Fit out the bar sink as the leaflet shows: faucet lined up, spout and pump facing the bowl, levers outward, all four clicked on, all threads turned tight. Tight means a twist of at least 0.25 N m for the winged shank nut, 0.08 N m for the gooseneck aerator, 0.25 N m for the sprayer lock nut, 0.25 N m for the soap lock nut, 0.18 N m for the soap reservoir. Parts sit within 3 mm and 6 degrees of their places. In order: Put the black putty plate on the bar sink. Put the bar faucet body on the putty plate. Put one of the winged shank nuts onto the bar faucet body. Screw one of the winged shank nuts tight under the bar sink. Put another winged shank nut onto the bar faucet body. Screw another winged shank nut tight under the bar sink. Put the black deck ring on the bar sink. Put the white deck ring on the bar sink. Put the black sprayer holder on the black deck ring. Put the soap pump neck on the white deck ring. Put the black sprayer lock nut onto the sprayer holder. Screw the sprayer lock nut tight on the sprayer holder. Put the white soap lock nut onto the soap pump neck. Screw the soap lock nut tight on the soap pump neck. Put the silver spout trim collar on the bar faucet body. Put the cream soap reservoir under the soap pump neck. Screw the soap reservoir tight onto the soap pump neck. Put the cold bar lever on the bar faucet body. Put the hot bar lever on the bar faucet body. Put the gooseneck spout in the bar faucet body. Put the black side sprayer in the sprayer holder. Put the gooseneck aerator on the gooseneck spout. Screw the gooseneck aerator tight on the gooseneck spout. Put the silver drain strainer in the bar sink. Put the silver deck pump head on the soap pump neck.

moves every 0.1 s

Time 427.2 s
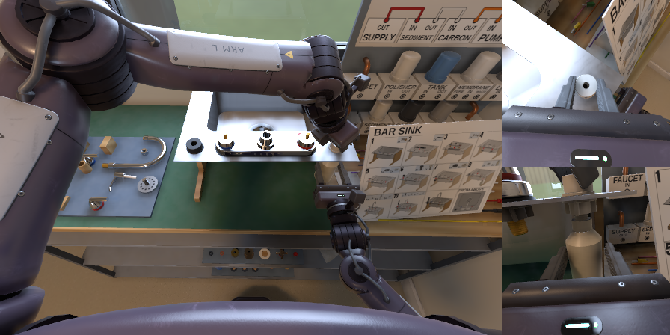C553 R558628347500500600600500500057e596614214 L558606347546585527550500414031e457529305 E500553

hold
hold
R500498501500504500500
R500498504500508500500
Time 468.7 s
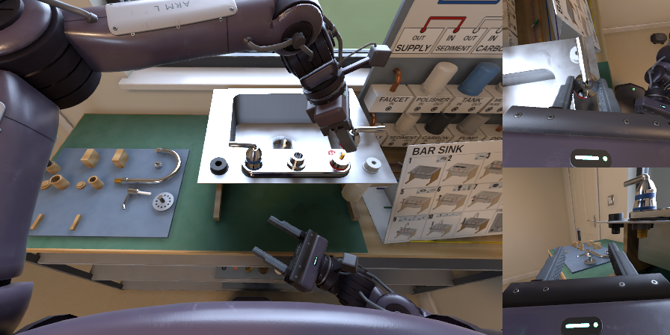C553 R507617291413481546547500588066e621590217 L554586329557581486476500403036e444529306 E500553

L499504499
L499508499
L499510499
L499511499
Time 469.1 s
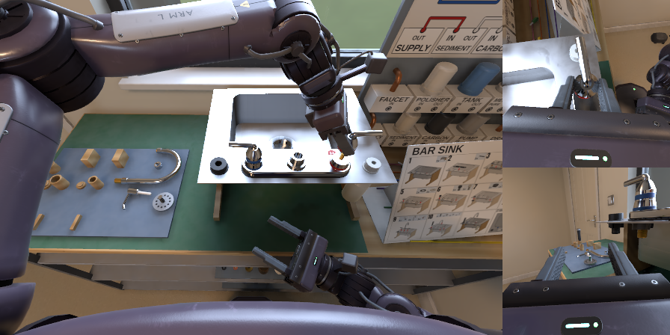C553 R507617291413481546547500588066e621590217 L555589329557581486477500403036e444531307 E500553

L499511499
L499509499e501503501
L499506498e501500500
L498504498
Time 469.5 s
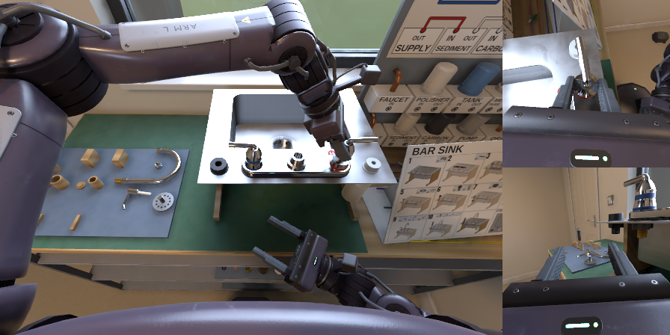C553 R507617291413481546547500588066e621590217 L555594329557581486476500403036e444533307 E500553

L498502499500501499500
L498501499
hold
hold
